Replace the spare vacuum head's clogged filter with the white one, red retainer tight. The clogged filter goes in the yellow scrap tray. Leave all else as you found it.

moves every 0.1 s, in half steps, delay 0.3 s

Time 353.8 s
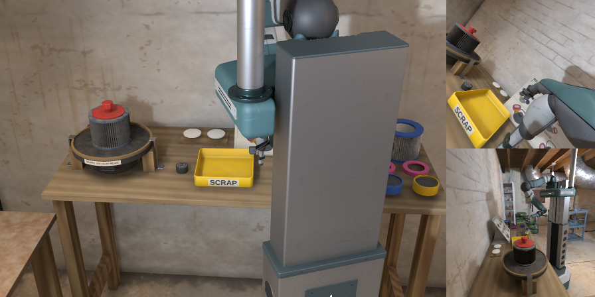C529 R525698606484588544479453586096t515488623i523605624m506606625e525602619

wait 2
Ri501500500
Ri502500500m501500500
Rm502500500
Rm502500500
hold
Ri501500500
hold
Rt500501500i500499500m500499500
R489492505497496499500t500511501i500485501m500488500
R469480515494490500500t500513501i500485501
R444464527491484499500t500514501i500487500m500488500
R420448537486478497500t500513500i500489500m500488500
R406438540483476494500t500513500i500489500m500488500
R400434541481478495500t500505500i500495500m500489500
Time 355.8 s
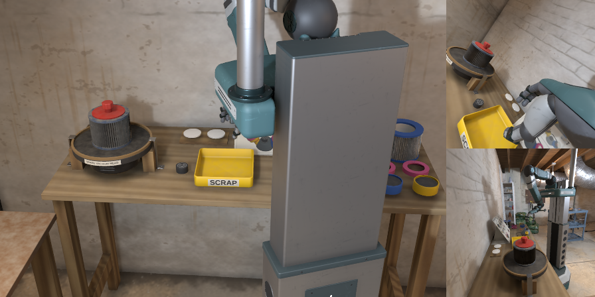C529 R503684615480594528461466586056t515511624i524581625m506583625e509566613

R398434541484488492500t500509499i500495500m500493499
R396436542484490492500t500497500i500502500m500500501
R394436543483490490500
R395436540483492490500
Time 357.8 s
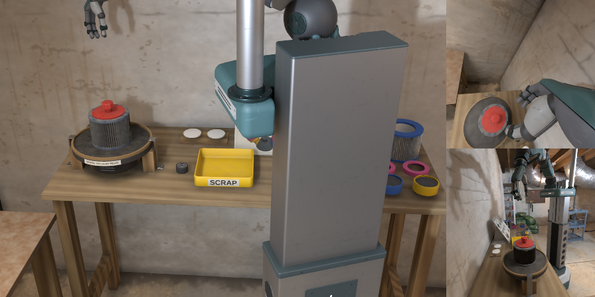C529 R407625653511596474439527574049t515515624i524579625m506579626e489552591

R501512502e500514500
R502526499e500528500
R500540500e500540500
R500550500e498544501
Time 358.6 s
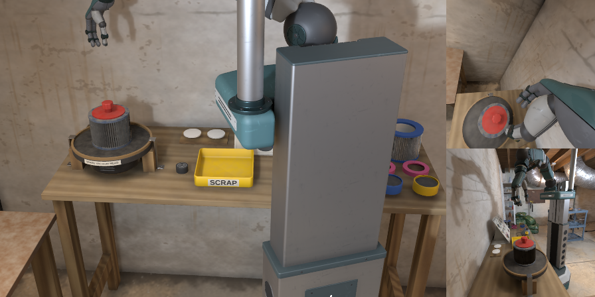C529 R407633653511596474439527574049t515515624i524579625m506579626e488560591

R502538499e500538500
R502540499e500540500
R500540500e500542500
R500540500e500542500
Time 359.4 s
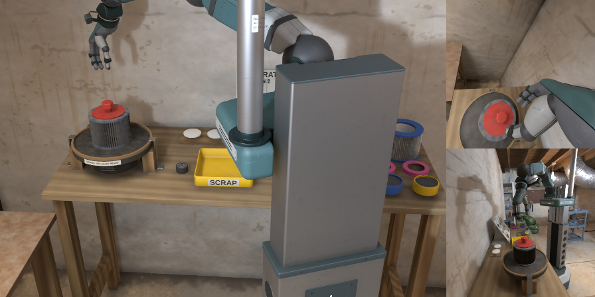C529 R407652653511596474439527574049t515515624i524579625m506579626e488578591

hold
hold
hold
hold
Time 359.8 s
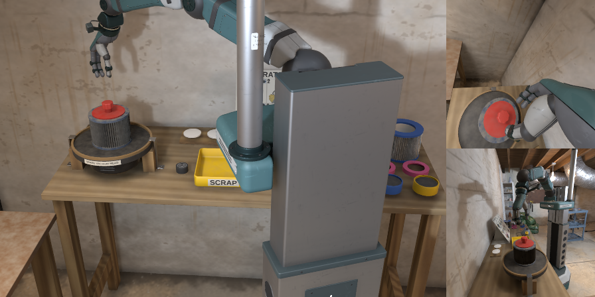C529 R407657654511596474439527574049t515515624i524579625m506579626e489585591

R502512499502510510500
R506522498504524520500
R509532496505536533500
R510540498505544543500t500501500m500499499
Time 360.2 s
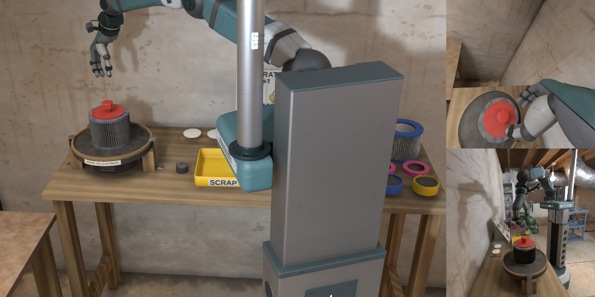C529 R407657654511596474439527574049t515515624i524579625m506579626e489585591

R511546495504546548500i500499500
R511550495501544551500i500500501m500499500
R511550495499540552500t500505500i500498500m500498500
R509550496499534550500t500503500i500496500m500497500
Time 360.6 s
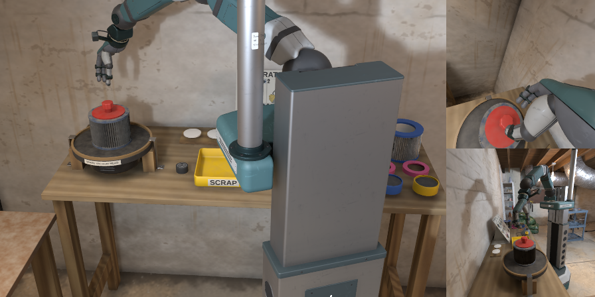C529 R407664653483596478455512588049t515515624i524579625m506578625e493574588

R506550498496524538500t500506500
R504548498497516525500t500502500i500496500m500497500
R503540501498510516500t500505500
R503532501498506512500t500503500i500496500m500496500
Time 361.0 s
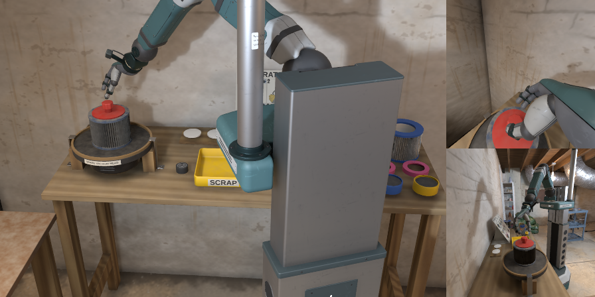C529 R408674652444582489481500598043t515518624i524577625m506576625e494572588

R502520499499504507500t500503500i500496500m500496500
Rt500503500i500501500m500501500
Rt500503500i500501500
Rt500503500
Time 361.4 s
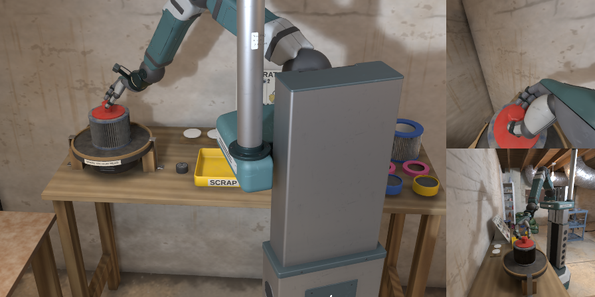C529 R408682653432573493490500599035t515523624i524573625m506573625e492579590

Rt500503500
Rt499504500
Ri500497500m500498500
Rt501513496i499492498m500493498
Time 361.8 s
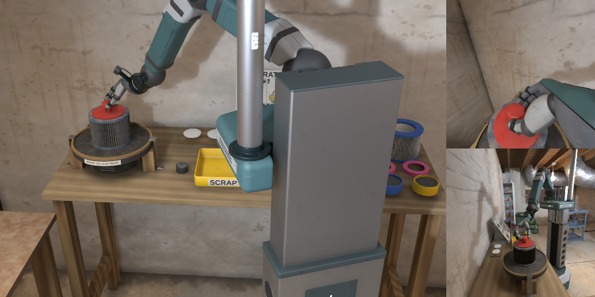C529 R408683652431572493490500600033t516527624i524574625m506574625e491579590

Rt502523492i498487497m500488496
Rt503526490i498485497m500487496
Rt503526490
hold
Ri498485496
hold
R500500500500498496500
R496498502505484474500
R493494503509468453500
R493494503513458447500
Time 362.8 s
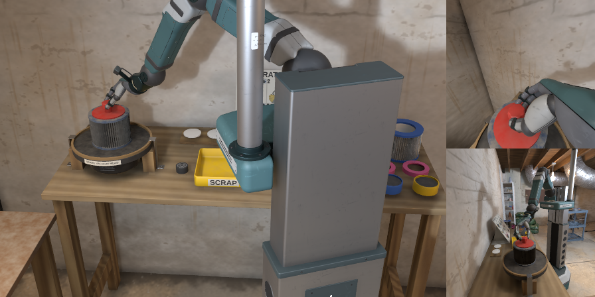C529 R408683652431572493490500600028t516529624i524572625m506572625e491579590

R493496503515454451500
R494498502517452456500
R494498502519452462500
R496498502522450465500
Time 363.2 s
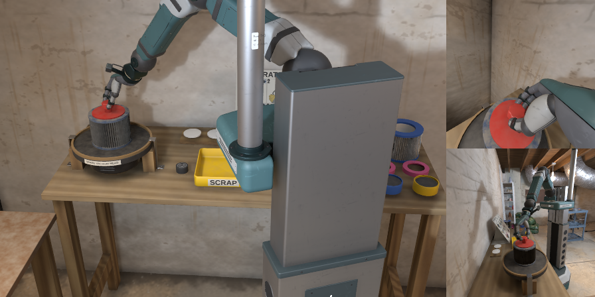C529 R408683653460591487467499594028t516529624i524571625m506571625e491578590

R496498500524448469500
R496500500527448472500
R495500498529446475500
R496500495532448478500
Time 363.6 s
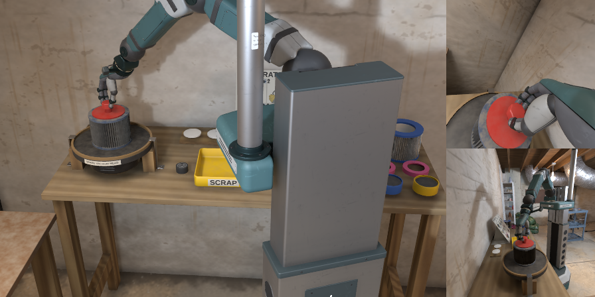C529 R408682653491599492435500576027t517529624i524572625m506571625e490581590

R496500495536448481500
R497502493539448484500t500526490i499486497
R498502490538452487500
R499502492525470492500
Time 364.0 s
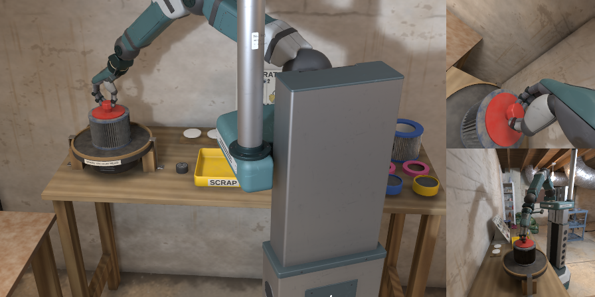C529 R407682653507599515411499545027t517528624i523571625m506570625e488582589

hold
hold
Rt502521493i499491498m500492497
R500500500498502501500t501507498i500497499m500497499
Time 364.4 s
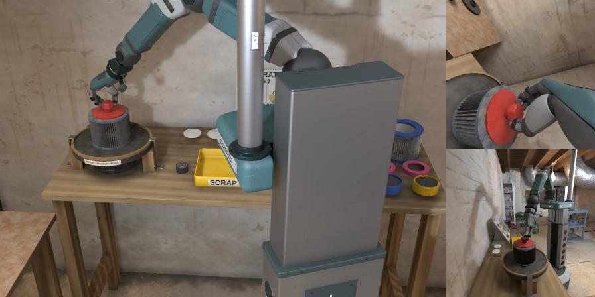C529 R407682653507592538402500519027t514528624i524571625m506571625e488580587

R498502501495508504500t500499500i500501500m500501500
R500504500489516511500t500497500i500503500m500503500
R501504502482530518500t501496500i500506500m500505500
R504504505476540525500t502481500i500517501m500517500
R507508506472544526500t502476500i500514501
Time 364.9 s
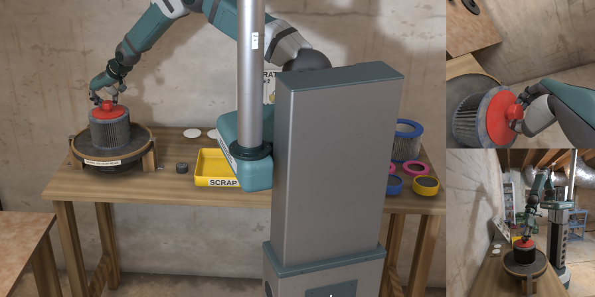C529 R407682652507593536402499521030t514526624i524571624m506571625e488580587

R509510505472542526500t501485500i500508500m500509500
R508512503479534522500t500496500
R506512510487524516500
R510510546492518507500
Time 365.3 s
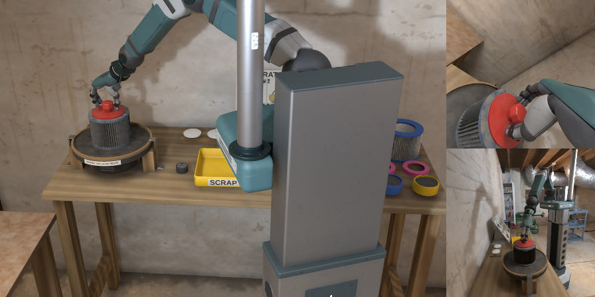C529 R407684652499598519412489547061t515510625i524586626m506586625e489580588

R510512582499514503500t500503500
R477512591t499504500
R437512573502500499500t500507500
R411512525502494499500t503508501
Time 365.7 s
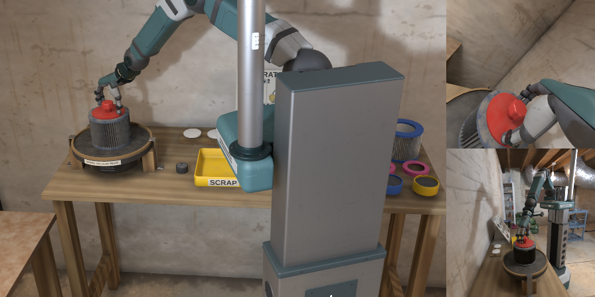C529 R409685656490599509425486565069t516503624i524587625m506587625e490582590

R409512477503488501500t505508501
R434510432503486503500t506504501
R470510409503486503500t506502501
R518512411t505500501
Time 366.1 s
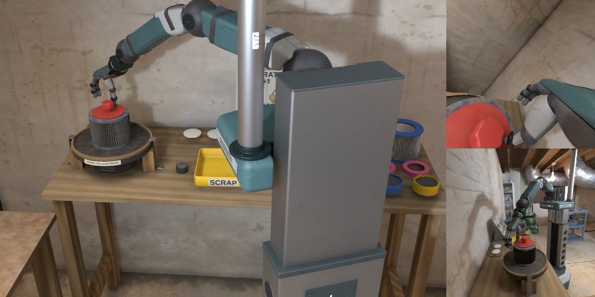C529 R398686669491599508426488567066t510506624i524587625m506587625e486600595

R560512430t506500500
R588512473500506500500t506499500
R594512520500512500500t506496500
R569512565500514500500t503493500
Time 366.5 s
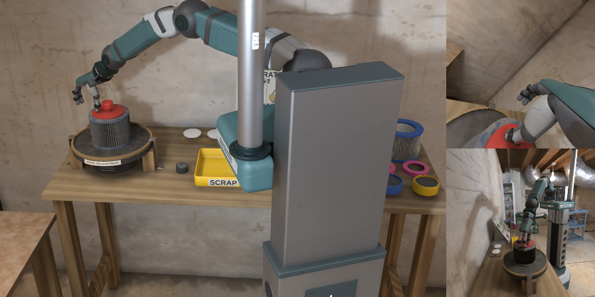C529 R391685654489599508421486560062t513510624i524587625m506587625e483594589

R533512592502512499500t499493500
R481512592t497494500
R441512572t495495500
R416512527500494500500t496498500
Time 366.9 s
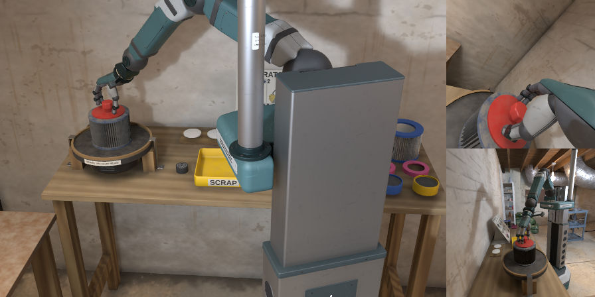C529 R408685656489599509426486565062t521510624i524587625m506587625e489582590

R410512480503488501500t497502501
R432510435503486501500t500503501
R470512409503486501500t502504501
R518512411503490503500t503505501
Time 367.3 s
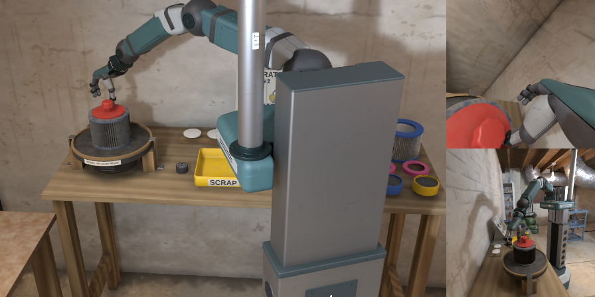C529 R398685669490599508427488567071t515502624i524587625m506587625e486600595

R560512430t506506501
R588512473501506502500t508504501
R594512518500512500500t508500500
R569512563500514500500t506496500
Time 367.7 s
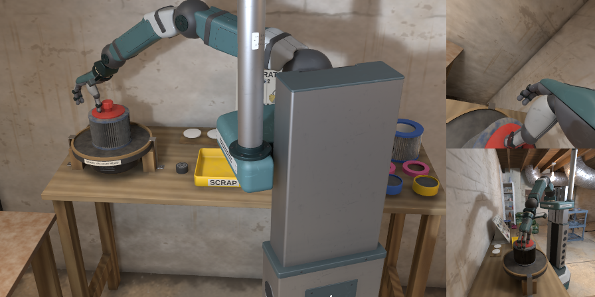C529 R391685654490599508421487560068t509504624i524587625m506587625e483594589

R535512592500514500500t503493500
R483512591t499495500
R439512572502500499500t497497500
R414512526502492499500t498500500
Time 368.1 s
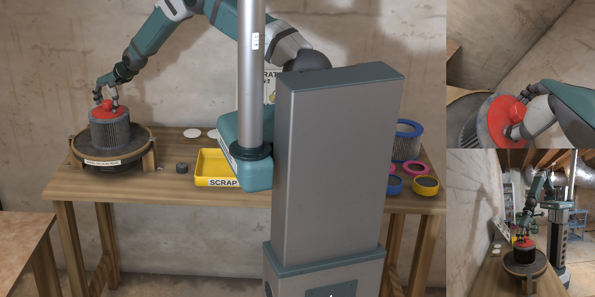C529 R408685656489599509425486565062t519510625i524587625m506587625e490582590

R409512478503488501500t499503500
R435510436503486503500t501504500
R470510411503486503500
R519512413t503505500
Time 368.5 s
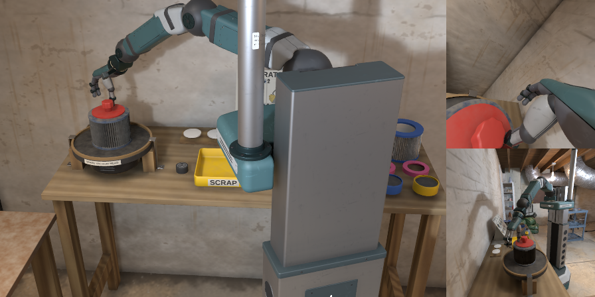C529 R398685669491599508426488567070t515502624i524587625m506587625e486600595

R560512430t506505501
R588512473500504500500t507503501
R594510520500510500500t507499501
R569512565500514500500t505495501
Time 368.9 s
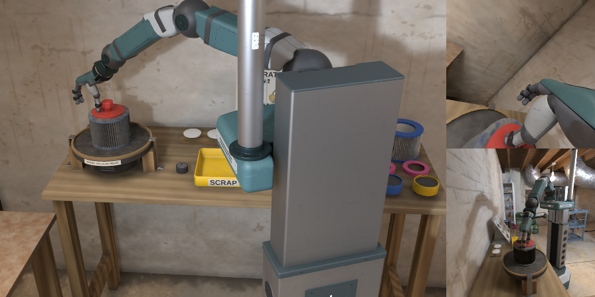C529 R391685654489599508421487560066t511506624i524587625m506587625e483594589

R540510587500514500500t501494500
R517500564t498495500
R505490524t496498500
R504488483503498501500t496500500
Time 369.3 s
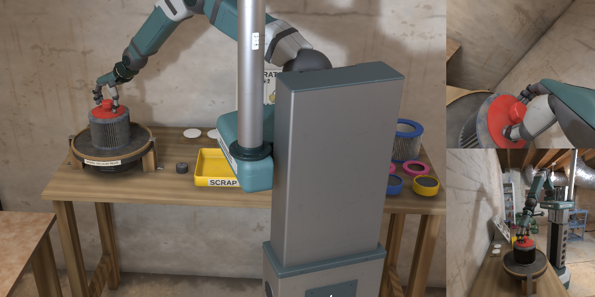C529 R408685656489599509425486565062t520510625i524587625m506587625e490582590

R503486460500494500500t497506500i500493500m500494500
R493490457494494491500t498512500i500488500m500488500
R482494466488494486500t499511500i500487500m500488500
R479496476488494486500t500510500i500495500m500490500
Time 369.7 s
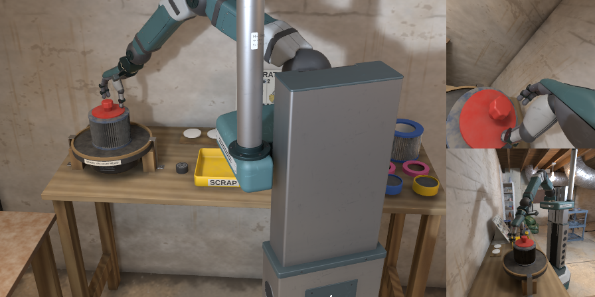C529 R410683662490599509427487568067t517505625i524587625m506587625e491583592

R485496484491496489500t500503500i500495500
R494498491t500503500i500495500m500495500
Rt500504500m500495500
R499500498t500505500i500495500m500495500
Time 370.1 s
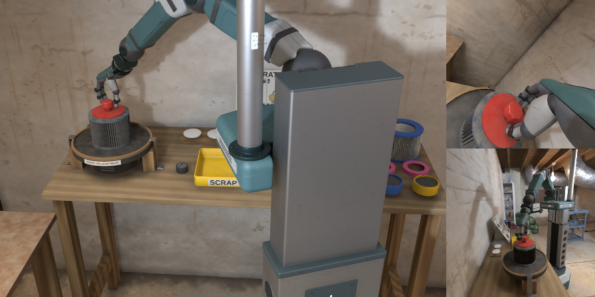C529 R408682654497600502424497565042t515517625i524574625m506574625e490581590

Rt500505500i499500500m500499500
Rt500505500
Rt500501500i500499500m500498500
Rt501510498i499492499m500492498
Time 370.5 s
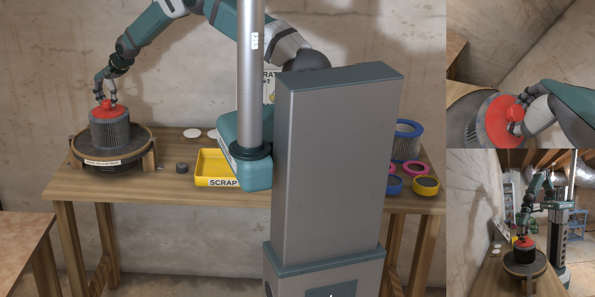C529 R407682653500600500423500564033t515522625i524570625m506569626e489582589

Rt502521494i499487497m500487495
Rt503528490i498484495m500484493
hold
R502496499t503528490i498485496m499485494
R500492500
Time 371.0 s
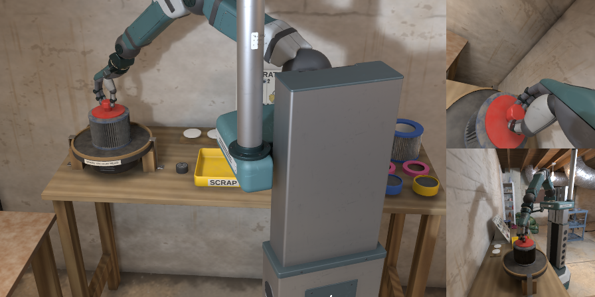C529 R407682653500600500423500564028t515525624i524569625m506568625e489582589

hold
R500496500
hold
hold
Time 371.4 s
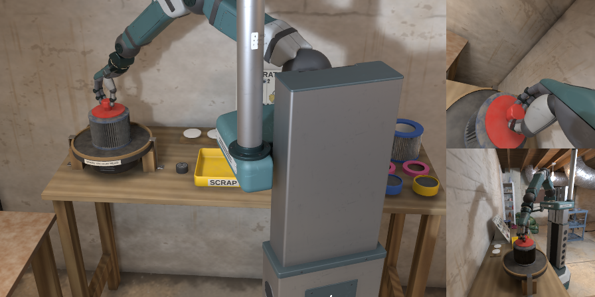C529 R407681653500600500423500564027t516526624i524568625m505567625e489582589

R500478500
R505460502
R530458510500504500500
R558472520499508498500
R584496533500514500500
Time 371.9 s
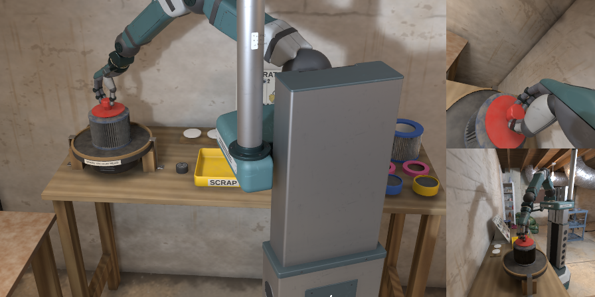C529 R407679653500600500423500564027t516526624i524568625m505567625e489581589

R602520539500516500500
R609532540500518500500
R610536542499518498500
R610540542499518498500t501528490i498484495
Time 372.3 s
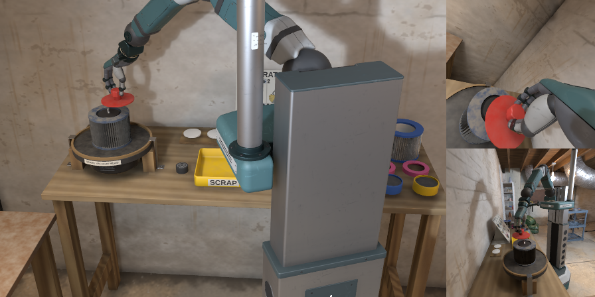C529 R418674657500600500427500569027t516526624i524568625m505567625e495573589

R605546540500518500500
R592562534500516500500
R578578529499514498500
R557590522499510498500
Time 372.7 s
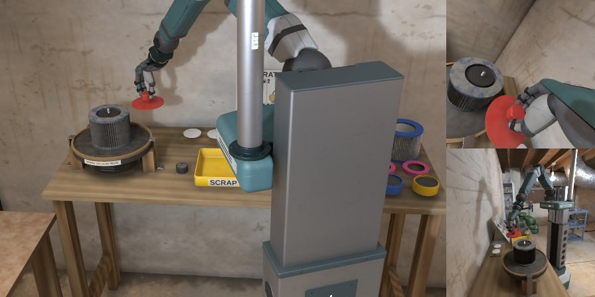C529 R441681665500600500437500578027t515526624i524568625m505567625e503570595

R538598515500506500500
R520602507
R508604503
R503602503
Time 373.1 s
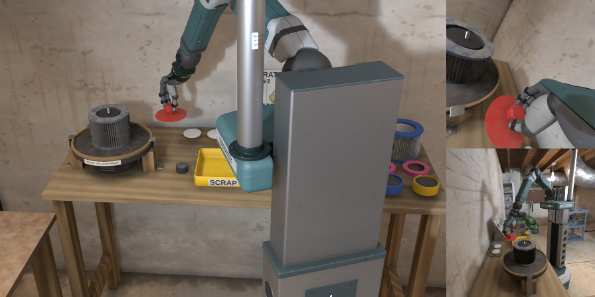C529 R457697671500600499445501584027t514526624i525568625m505567625e507577602

R503596501
R500576500
R499556498
R500536500
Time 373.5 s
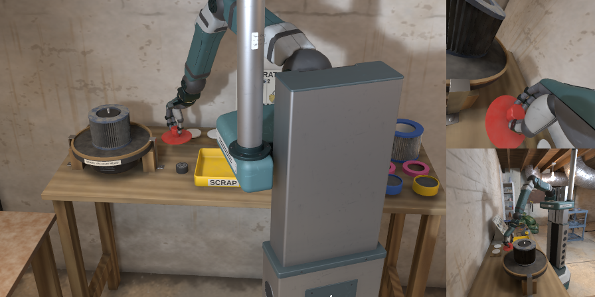C529 R460720672500600499446501584027t514526624i525568625m505567625e505594609

R500522500
R500510500
Rt504528491
R502502499500500500500
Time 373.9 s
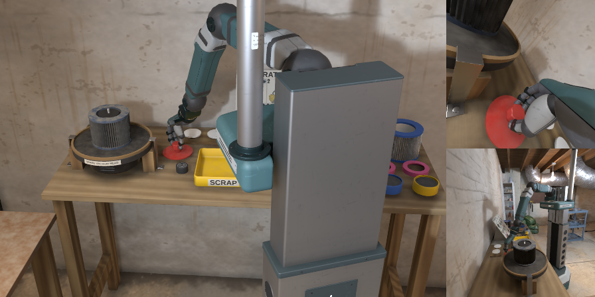C529 R459733672500600500446501584027t514526624i525568625m505567625e503606610

hold
Rt502523493i498488497m500489496
Rt501517496i498497499m501491497
Rt501493502i500521499m501511499
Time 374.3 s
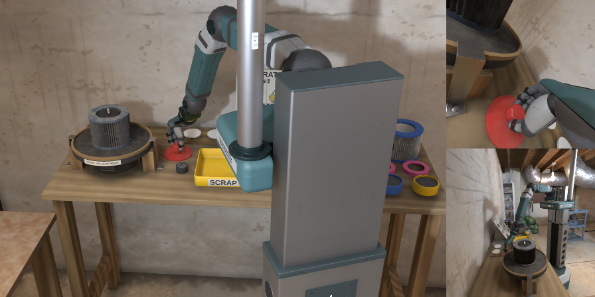C529 R459734672500600500446500584027t515526624i525568625m505567625e503607611

Rt502462497i499547491m500539495
Rt502445487i499553485m499555487
Rt499450482i497536486m498548485
Rt497473485m498526488
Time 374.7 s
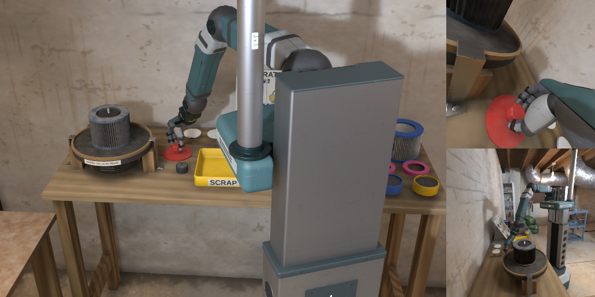C529 R460734672500600500446500584039t516523625i524580625m506573625e503607611

Rt499489492i498508494m499510494
R500500500t500496496m500504497
R500496500t500498497
R500476500m500501499
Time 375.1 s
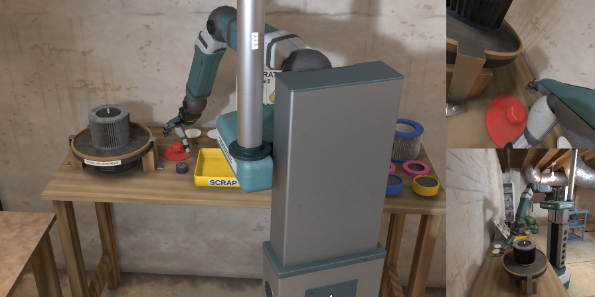C529 R460734672500600500446500584096t515467610i522625611m504628610e503607611

R499450498501502502500t500499499
R494420496500506506500
R485398491502512514500
R469396478503522529500
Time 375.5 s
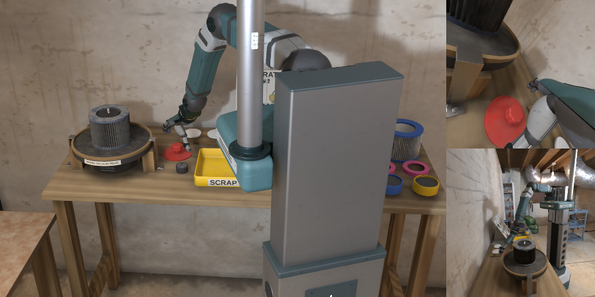C529 R459731672500600500446500584096t515464606i521629607m504630608e503605610

R456408466504532546500
R445434460501536560500
R438454458497536568500
R434466455493532574500
